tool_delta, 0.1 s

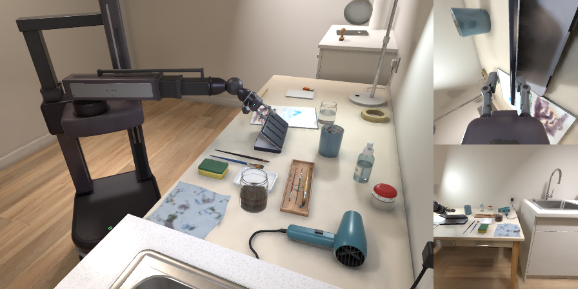R 207 528 1112, 76 60 -26, -57 80 19, 30. Camera 623, -2 51 86, 100 3 0

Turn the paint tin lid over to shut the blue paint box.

R500523497487500500500
